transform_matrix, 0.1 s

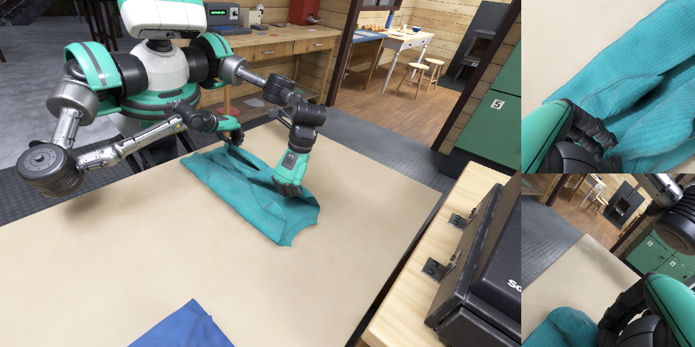R 336 90 862, 0 34 -94, -3 94 34, 0, tips 16 46 122, 18 59 126, 4 54 124, -13 50 122, -27 53 109. L 617 64 862, 0 47 -89, -3 88 47, 0, tips 18 -45 122, 23 -58 127, 3 -52 124, -13 -49 122, -28 -51 109. Base. Camera 924 -430 1331, -51 61 -61, 71 69 9
right matrix: -0.999 -0.033 0.001 0.336 -0.031 0.938 0.344 0.090 -0.012 0.344 -0.939 0.862; gripper: 0.000; thumb: 0.016 0.046 0.122; index: 0.018 0.059 0.126; middle: 0.004 0.054 0.124; ring: -0.013 0.050 0.122; little: -0.027 0.053 0.109
left matrix: -0.999 -0.034 0.001 0.617 -0.030 0.885 0.466 0.064 -0.017 0.465 -0.885 0.862; gripper: 0.000; thumb: 0.018 -0.045 0.122; index: 0.023 -0.058 0.127; middle: 0.003 -0.052 0.124; ring: -0.013 -0.049 0.122; little: -0.028 -0.051 0.109
base: 0.000 0.000 0.000

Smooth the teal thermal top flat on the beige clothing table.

right matrix: -0.999 -0.033 0.000 0.335 -0.031 0.939 0.343 0.088 -0.011 0.343 -0.939 0.861; thumb: 0.020 0.073 0.106; index: 0.020 0.037 0.117; middle: 0.005 0.046 0.120
left matrix: -0.999 -0.035 0.004 0.618 -0.029 0.882 0.470 0.063 -0.020 0.469 -0.883 0.861; thumb: 0.020 -0.072 0.107; index: 0.020 -0.035 0.116; middle: 0.004 -0.045 0.120
